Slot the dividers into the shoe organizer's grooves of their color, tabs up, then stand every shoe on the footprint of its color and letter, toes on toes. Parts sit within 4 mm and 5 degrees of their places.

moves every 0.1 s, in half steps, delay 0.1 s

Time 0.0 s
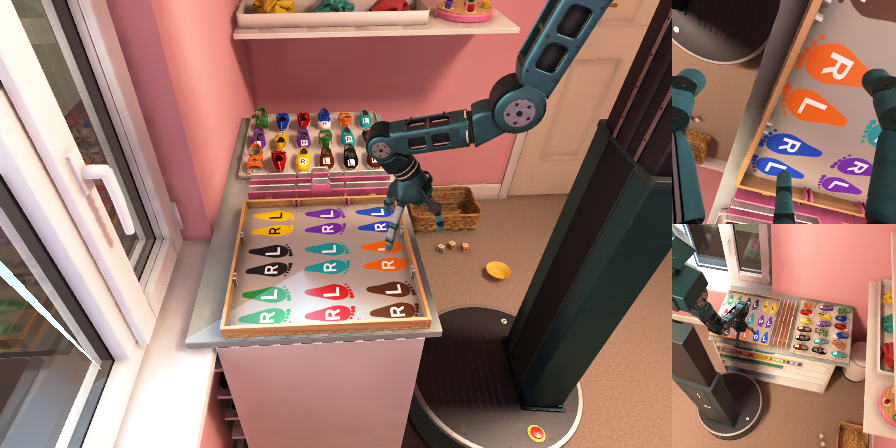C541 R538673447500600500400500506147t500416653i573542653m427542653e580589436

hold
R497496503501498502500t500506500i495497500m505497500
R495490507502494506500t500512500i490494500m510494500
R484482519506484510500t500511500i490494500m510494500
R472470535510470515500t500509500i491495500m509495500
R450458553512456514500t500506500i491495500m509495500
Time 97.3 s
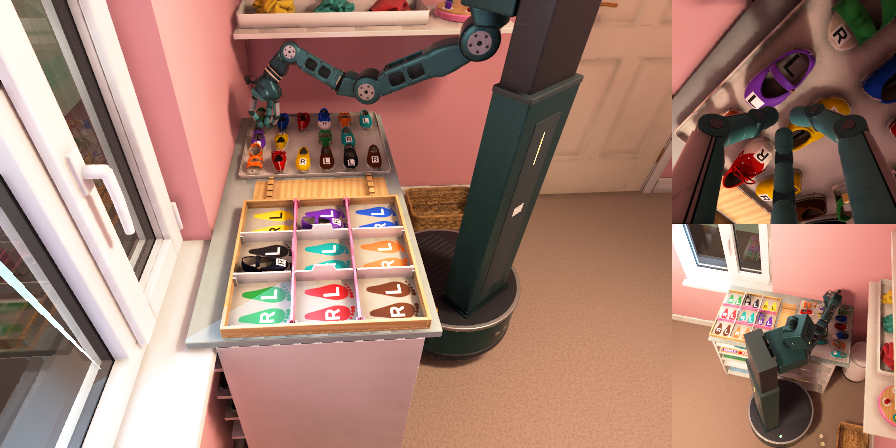C541 R436671580485599494592516535013t500485652i513508652m487508652e522637571

R484510537500516503500
R492506515
R498502504
hold
hold
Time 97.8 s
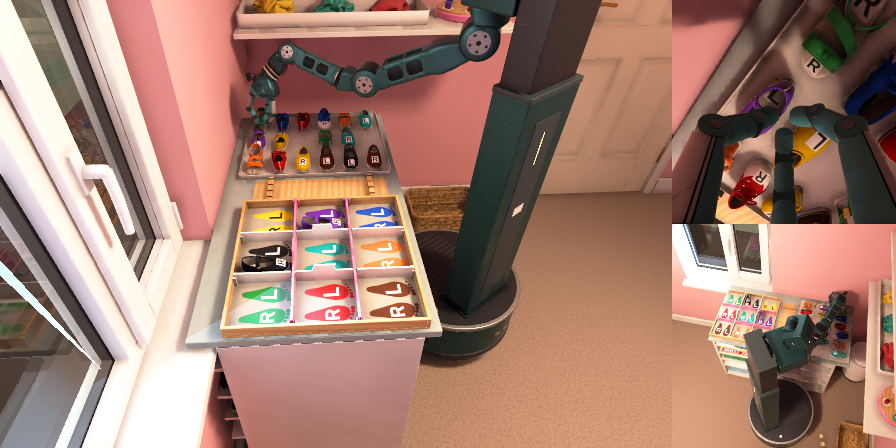C541 R433673587483598495595517526013t500485652i513508652m487508652e521633575

R499514498
R497528500
R499534498
R500530500
R500526500
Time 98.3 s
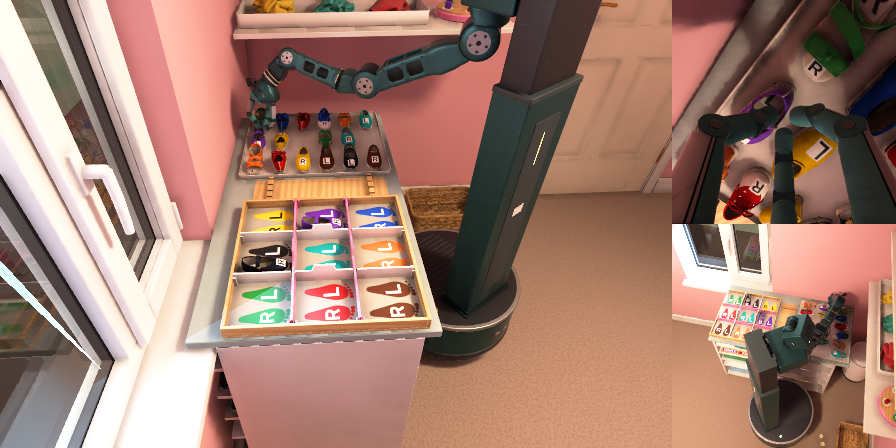C541 R432678587483598495595517526013t500485652i513508652m487508652e521634575

R500518500t500502500i498499500m502499500
R500512500t500504500i496498500m504498500
R500506500t500504500m504497500
R500502500t500504500i496498500m505497500
Rt500499500i496498500m505497500
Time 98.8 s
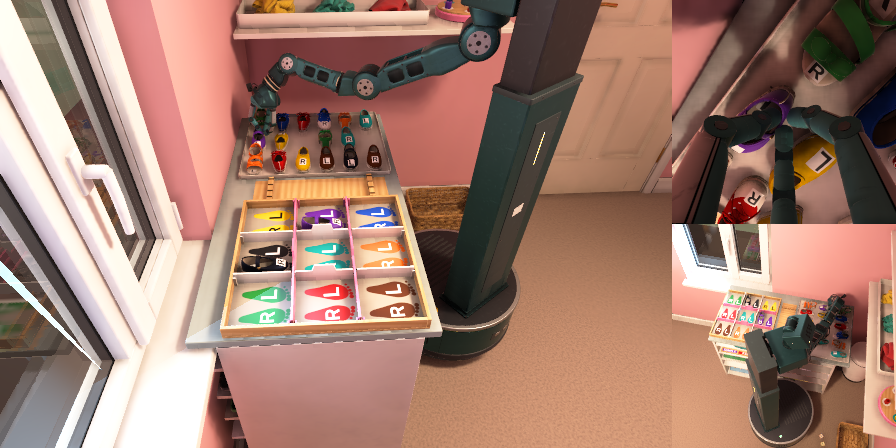C541 R432682587483598495595517526007t500488652i510506652m490506653e522634575

Rt500506497i493496496m508495495
Rt500518490i480488485m521488484
R500496500t500528482i470483473m531482472
R500488500t500529480i469482471m530482472
R500474500t500529480
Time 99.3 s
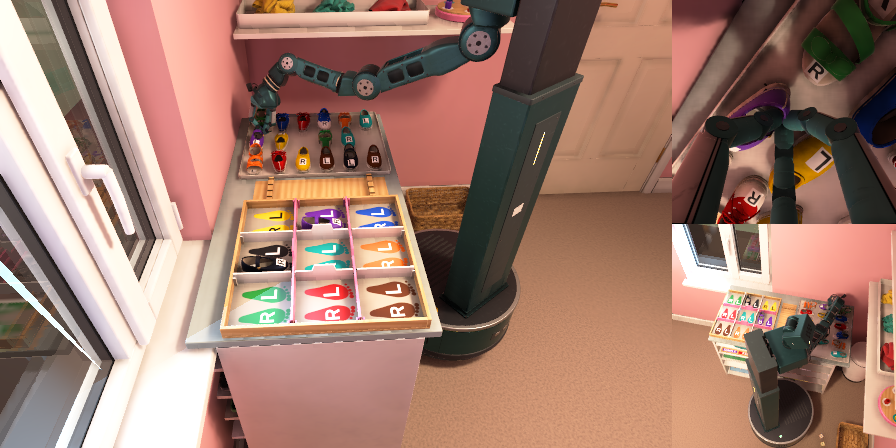C541 R432681587483598495595517526000t500490652i506504651m495503651e522635575

R500462500m531482470
R500450500t500527481
R500446500
R500454500
R500468500i471482473
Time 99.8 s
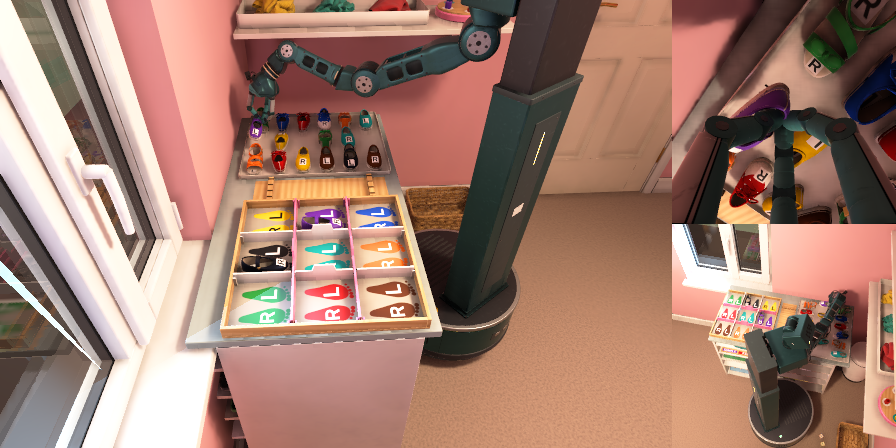C541 R432671587483598495595518526000t500490651i506504650m495503651e520632575

R500484500
R500494500
hold
Ri471482473
Ri471482473
R500498500i471482473
R500496497i471481473
R505492488502496499500i471481473
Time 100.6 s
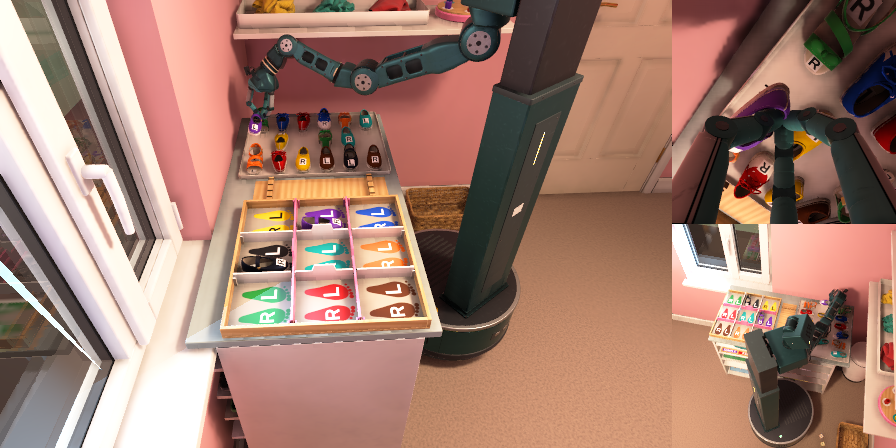C541 R432667587483598495595517526000t500490651i506504650m495503651e520631575

R510490475502490499500t500528481i471481473
R521488451500478497500i471481473
R530490424500466494500i471481473
R542490398501456492500i471481473
R551492381502448490500i471481473
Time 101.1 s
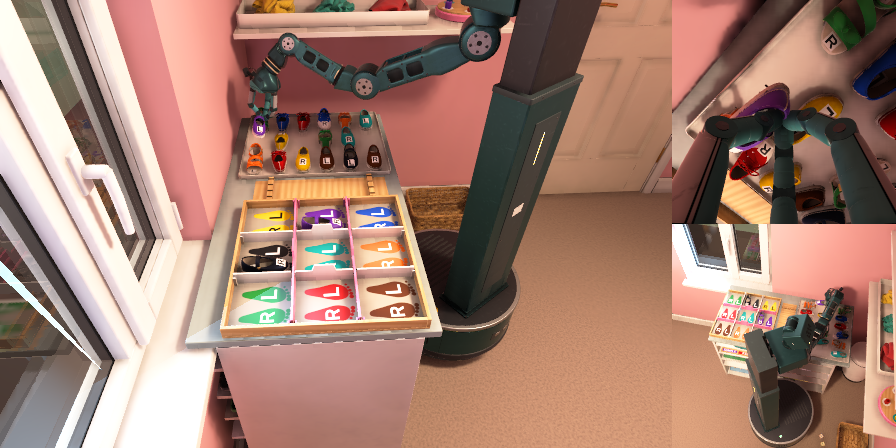C541 R436665577486599494590515540000t500490651i506504650m495503651e520634572

R554492372503444492500i472481473
R554494370503444492500i472481474
R554496370505444493500i472481474
R554498370505444493500i472481474
R554500370508444494500i472481474
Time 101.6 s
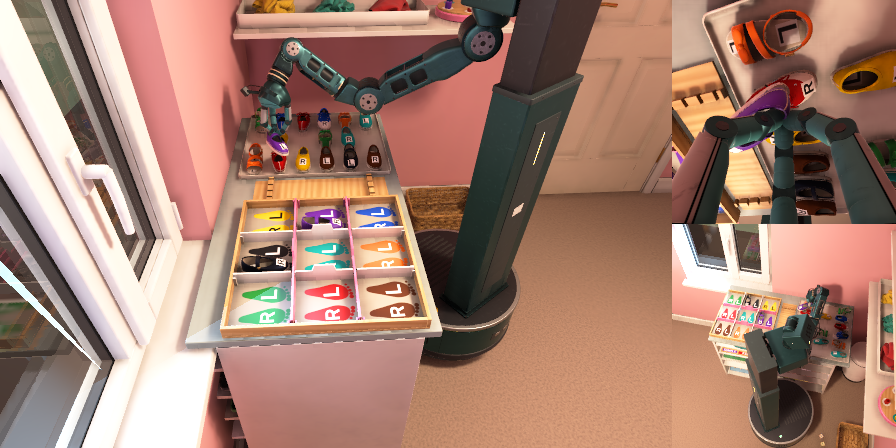C541 R450664545496600494562507578000t500490651i506504650m495503651e521640558

R556500368509444495500i472481474
R556500368507444496500t499528481i472481474
R554502370507444496500t499528481i472481474
R554504370509444498500t499528481i472480474
R553506374508446501500t499528481i472480474
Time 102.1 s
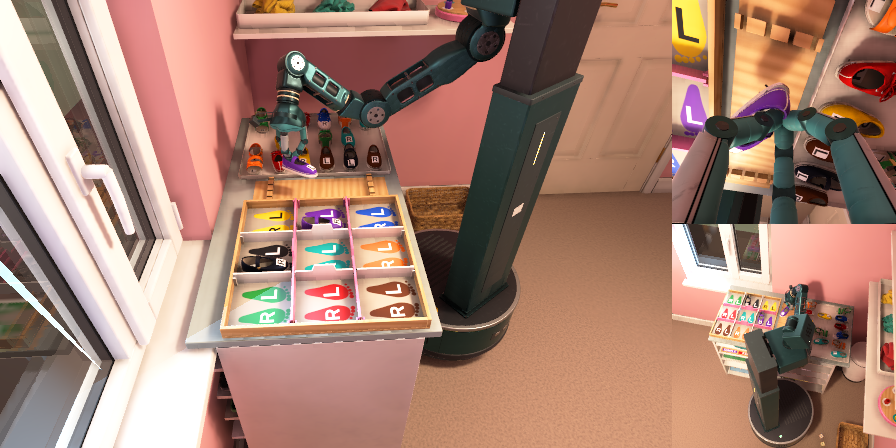C541 R465664511501600501516499599000t500490651i506504650m495503651e523640538

R546510390509452495500t499528481i472480474
R538510412511462491500t499528481i472480474
R524508442509476489500t499528481i472480474
R512508468506486492500t499528481i472480474
R504504489t499528481i472480474
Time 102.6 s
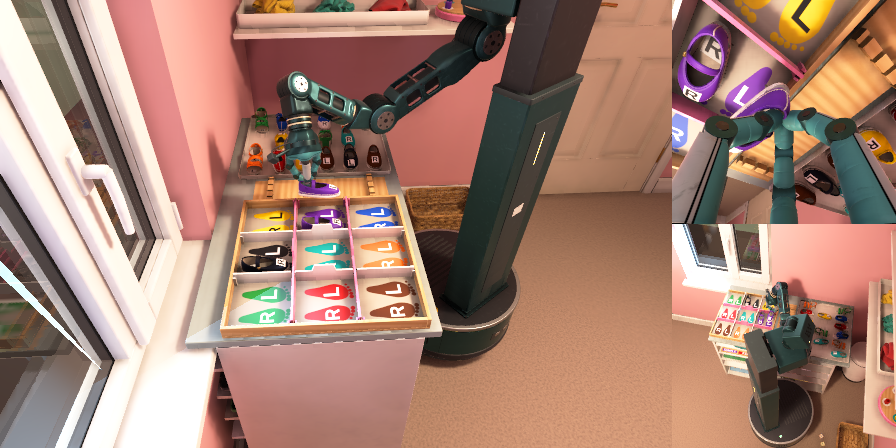C541 R476666486504599511478490597000t500490651i506504651m495503651e525635521

Rt499528481i472480474
Rt499528481i473480474
Rt499528481i473480474
R500504500t499528481i473480474
R500522500498500501500t499528481i473480474
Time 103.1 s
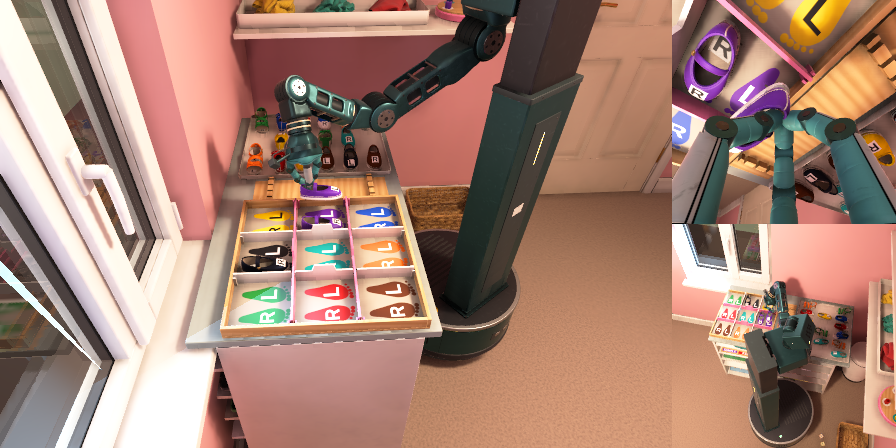C541 R477667484505599512476489596000t500490651i506504651m495503651e525633520

R503540500497498503500t499528481i473480474
R503548500498498504500t499528481i473480474
R501546502t499528481i473480474
R500540500t499528481i473479474
R500532500t499528481i473479474
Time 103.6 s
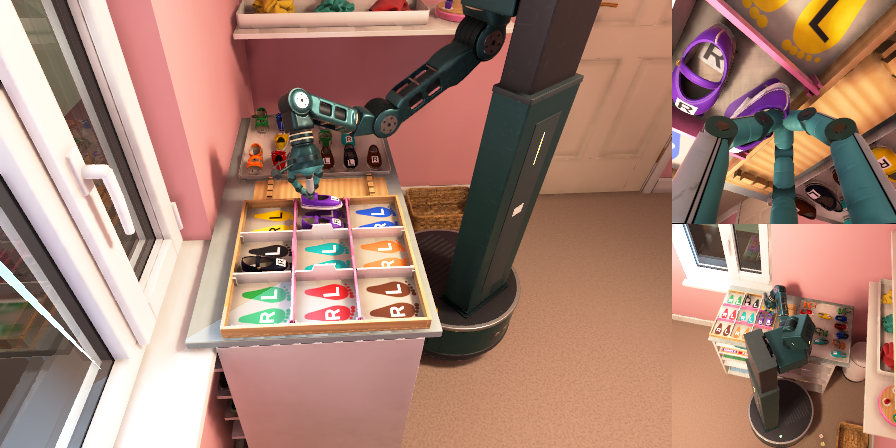C541 R477676484503599511475490596000t500490651i506504651m495503651e527639521

R500520500t499528481i473479474
R500514500t499528481i473479474
R500508500t499528481i473479474
Rt499522486i478484482m524486479
Rt500508496i492494495m509495494
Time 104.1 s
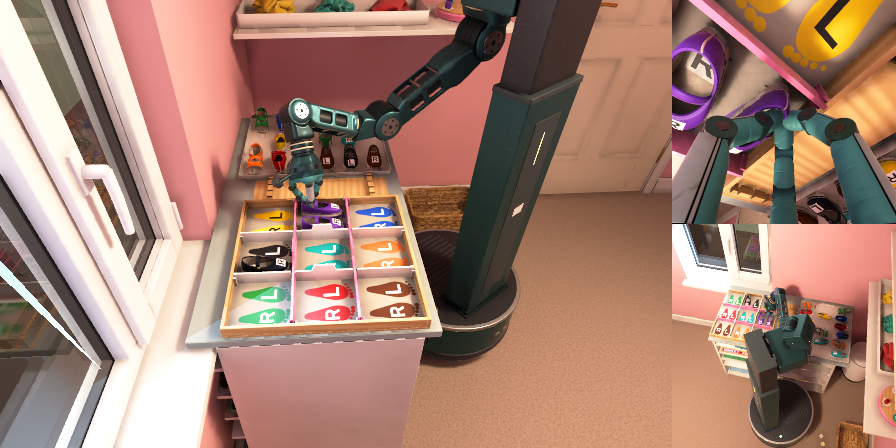C541 R477681484503599511475490596000t500490651i506504651m495503651e528640521

Rt500499500i501500500m499500500
Rt500499500m499501500
Rt500499500i501501500m499501500
Rt500499500i501501500m498501500
Rt500496500i505503500m494503500
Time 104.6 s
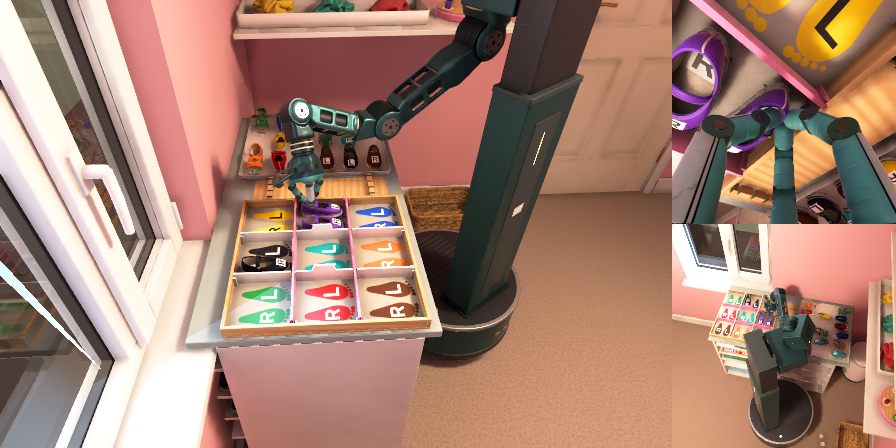C541 R477681484503599511475490596003t500487652i508505651m493504651e528640521

Rt500494500i507504501m493504501
Rt500493500i507504501
R500500500t500498500i504502501m496502501
hold
hold
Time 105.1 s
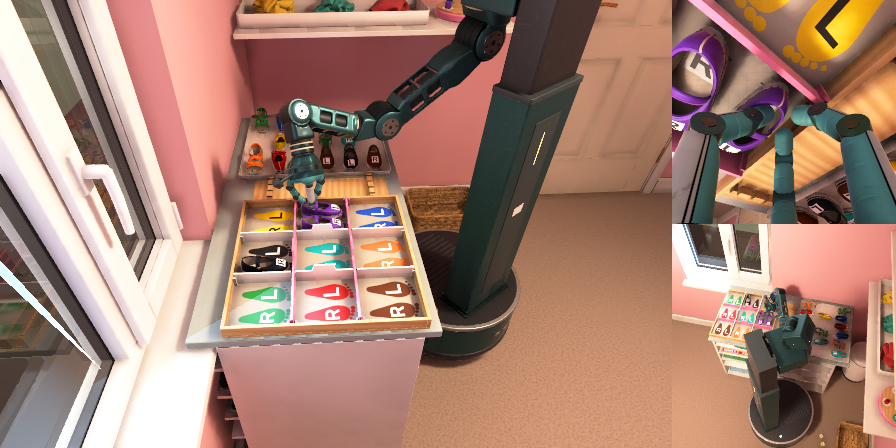C541 R477682484503599511475490596018t500481652i515509652m486508652e528641522

R500498500
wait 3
R500496500
R500486500e498488501
R500472500e498472501
R500460500e498460501
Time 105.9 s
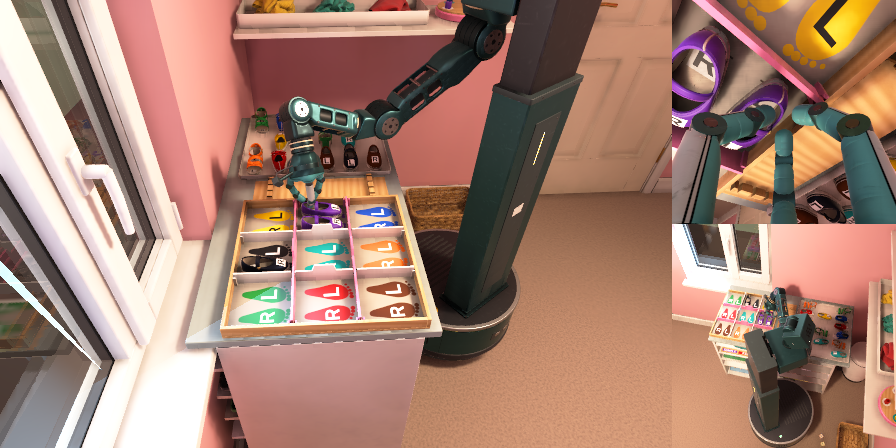C541 R477680484503599511475490596019t500482652i515509652m485509652e528640521

R501450502e498454501
R501446502e498452501
R500448500e498452501
R500456500e500454500
R500456500e500454500
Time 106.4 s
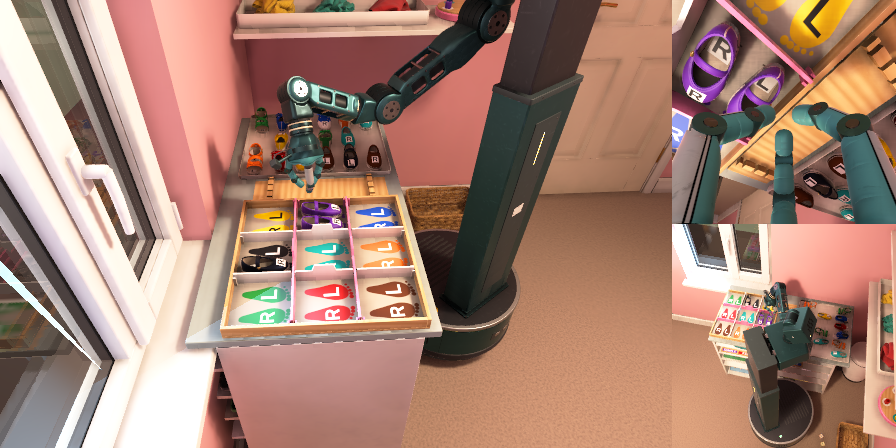C541 R477667484503599511475490596019t500482652i515509652m485509652e528628521

R500456500e500456500
R500458500e500458500
R501458502e500458500
R501456502e500456500
R500456500e500456500
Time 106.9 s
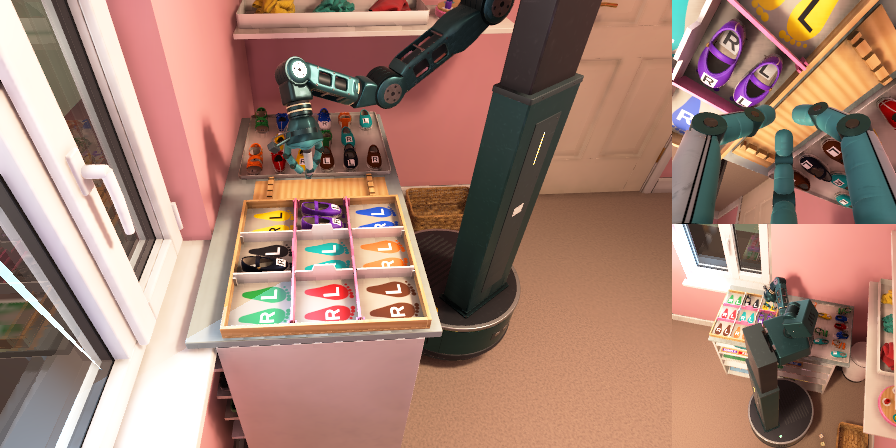C541 R477655484503599511475490596019t500482652i515509652m485509652e528617521

R500460500e500458500
R500470500e501462502
R500484500e501474502
hold
hold
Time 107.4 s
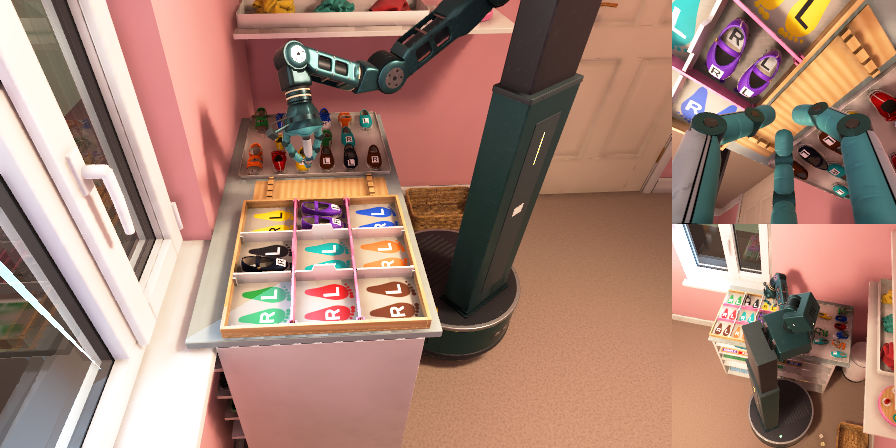C541 R477648484503599511475490596019t500482652i515509652m485509652e528607522

hold
hold
R501498502t500499500
R502496512500504500500
R504496526498508501500t500507497i491495495m510495495
R504500554498518501500t500501500i499499500m501499500
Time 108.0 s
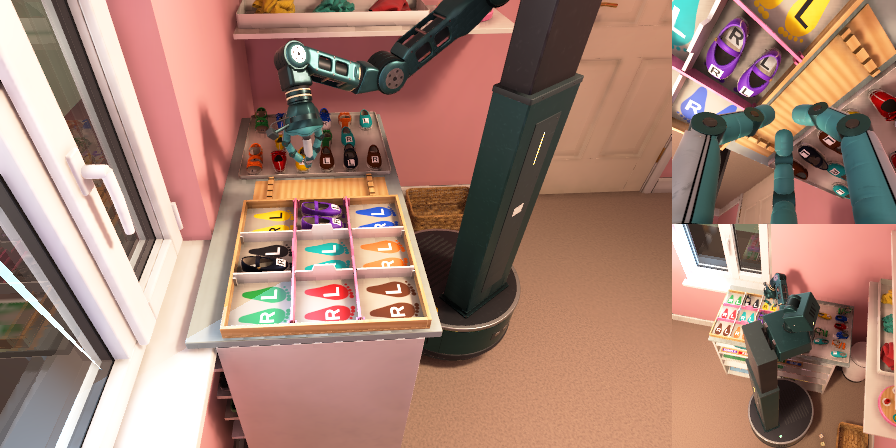C541 R477648485503599511476490596019t500481652i515509652m485509652e528607522

R508506583498526501500t500502500i496498499m504498499
R510510610497534503500t500511495i485491491m514492491
R511514627497540503500t500501502i501501502m498501502
R513518636497544503500t500505498i493496497m507496497
R515520637498544504500t500495503i506504504m493504504
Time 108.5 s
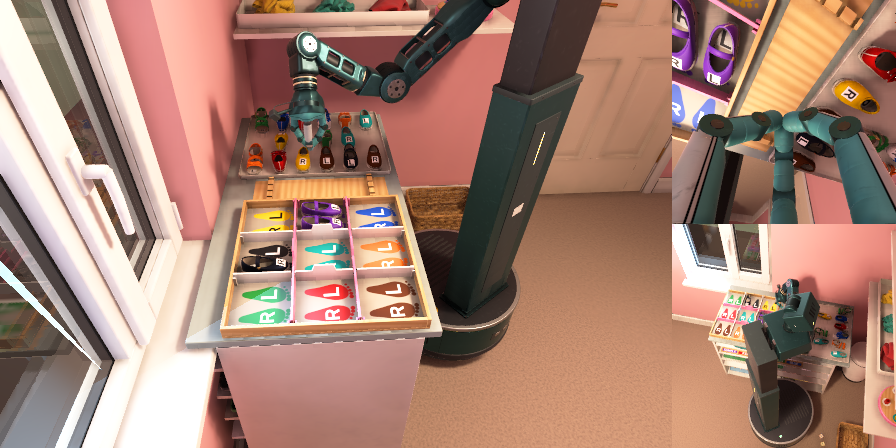C541 R479649508503600508500492600001t500490649i507504649m493504649e534620536

R515522637498544504500
R512522637500544503500
R512524637501544504500
R513524636501544504500
R513524636501544504500
